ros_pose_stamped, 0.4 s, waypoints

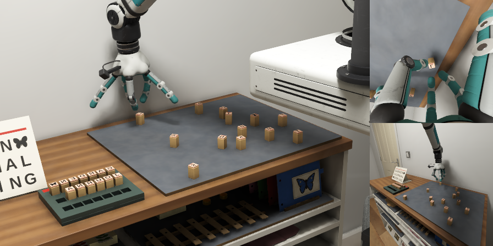R 767 87 930, 4 -9 -99, 76 -65 9, 34, tips 0 -25 147, 113 -36 129, 14 20 146, -15 20 146, -112 -36 129. Base. Camera -535 853 1444, 76 -54 -36, -59 -80 -4
pose: {position: {x: 0.7667, y: 0.0867, z: 0.9297}, orientation: {x: 0.907, y: 0.417, z: -0.001, w: 0.051}}
gripper: {position: 0.0336}
thumb: {thumb_x: 0.0000, thumb_y: -0.0247, thumb_z: 0.1470}
index: {index_x: 0.1126, index_y: -0.0364, index_z: 0.1290}
middle: {middle_x: 0.0143, middle_y: 0.0201, middle_z: 0.1463}
ring: {ring_x: -0.0146, ring_y: 0.0202, ring_z: 0.1462}
little: {little_x: -0.1124, little_y: -0.0364, little_z: 0.1292}
base: {forward: 0.0000, left: 0.0000, turn_left: 0.000}

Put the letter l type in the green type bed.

pose: {position: {x: 0.7727, y: 0.0773, z: 0.9123}, orientation: {x: 0.907, y: 0.418, z: 0.000, w: 0.053}}
gripper: {position: 0.0338}
thumb: {thumb_x: 0.0000, thumb_y: -0.0248, thumb_z: 0.1470}
index: {index_x: 0.1115, index_y: -0.0365, index_z: 0.1301}
middle: {middle_x: 0.0146, middle_y: 0.0203, middle_z: 0.1463}
ring: {ring_x: -0.0149, ring_y: 0.0208, ring_z: 0.1462}
little: {little_x: -0.1122, little_y: -0.0365, little_z: 0.1297}
